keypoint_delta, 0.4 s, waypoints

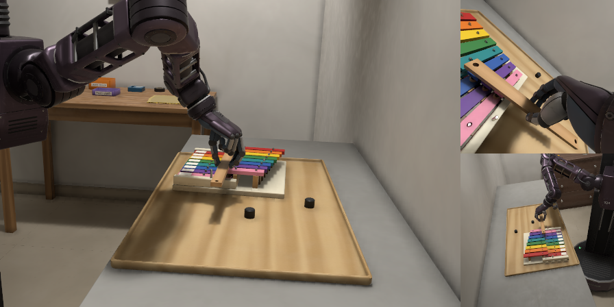R 2 306 1016, 0 100 -1, 99 0 -15, 17, tips 12 22 105, 20 52 105, 5 53 105, -9 34 48, -18 34 43. Base. Camera 401, 1 27 96, 100 -4 0

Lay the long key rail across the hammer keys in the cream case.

R491499605515500500486500505t501514496i499493498m500495498r500500500l500501499 B500500500
